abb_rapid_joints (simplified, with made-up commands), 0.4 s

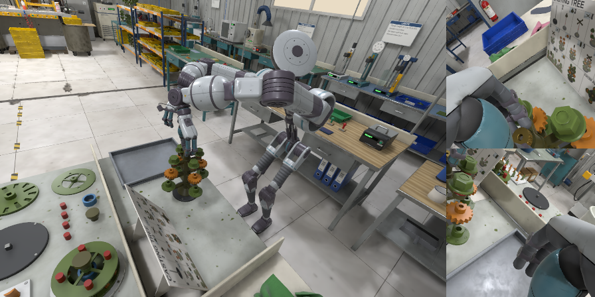R joints 124 73 -92 121 74 -59 32, 675 -301 1031, 0 0 -100, 94 34 1, 50, tips 21 23 153, 34 93 154, 9 93 154. L joints 144 8 -120 84 105 -103 155, 749 2 1047, -1 0 -100, 1 -100 0, 21, tips 21 -36 154, 34 -77 155, 9 -78 156. Torso joints 421. Base. Camera 1133 719 1643, -53 -63 -57, -81 57 12
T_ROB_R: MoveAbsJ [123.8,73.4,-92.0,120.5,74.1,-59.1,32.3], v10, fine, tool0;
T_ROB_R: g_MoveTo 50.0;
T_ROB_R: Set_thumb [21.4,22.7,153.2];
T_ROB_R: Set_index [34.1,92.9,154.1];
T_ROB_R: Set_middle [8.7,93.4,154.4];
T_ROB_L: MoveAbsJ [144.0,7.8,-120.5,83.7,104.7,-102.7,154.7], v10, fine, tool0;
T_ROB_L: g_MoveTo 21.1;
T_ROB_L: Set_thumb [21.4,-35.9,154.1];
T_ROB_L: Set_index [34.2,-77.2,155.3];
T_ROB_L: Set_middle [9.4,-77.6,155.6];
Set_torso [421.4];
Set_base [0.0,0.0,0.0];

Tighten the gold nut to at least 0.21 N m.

T_ROB_R: MoveAbsJ [123.7,73.3,-92.1,120.4,74.0,-59.0,32.4], v10, fine, tool0;
T_ROB_R: g_MoveTo 50.7;
T_ROB_R: Set_thumb [21.5,22.4,153.4];
T_ROB_R: Set_middle [8.7,93.5,154.4];
T_ROB_L: MoveAbsJ [147.6,16.9,-120.4,101.5,82.1,-83.4,121.6], v200, fine, tool0;
T_ROB_L: g_MoveTo 3.1;
T_ROB_L: Set_thumb [24.6,-67.3,142.2];
T_ROB_L: Set_index [31.1,-62.0,149.6];
T_ROB_L: Set_middle [8.2,-62.7,147.9];
Set_torso [422.4];
